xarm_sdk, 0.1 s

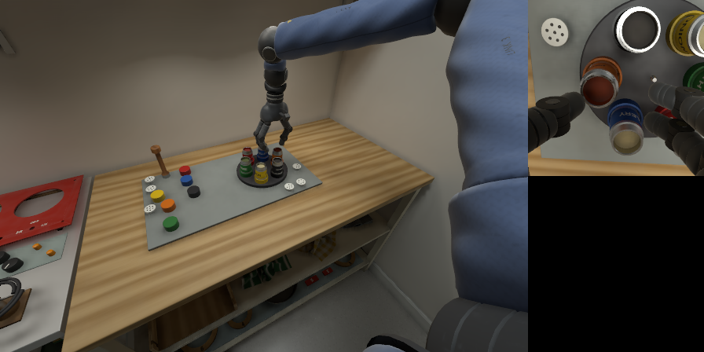R 831 -288 990, 0 1 -100, -18 98 1, 57, tips 0 -41 176, 15 39 178, -15 39 177. Base. Camera 138 -32 1433, 73 -23 -64, -30 -95 0
arm.set_servo_cartesian([831.1, -288.1, 990.0, 179.6, 0.0, -169.7])
arm.set_gripper_position(319)
arm.move_thumb(0.0, -40.6, 175.6)
arm.move_index(15.2, 39.3, 177.7)
arm.move_middle(-15.2, 38.7, 177.4)
base.move(0.0, 0.0, 0.0)

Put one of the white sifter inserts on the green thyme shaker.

arm.set_servo_cartesian([831.7, -236.3, 999.6, 179.6, 0.0, -169.2])
arm.set_gripper_position(343)
arm.move_thumb(0.0, -42.5, 176.5)
arm.move_index(15.2, 41.3, 177.6)
arm.move_middle(-15.2, 41.7, 178.4)
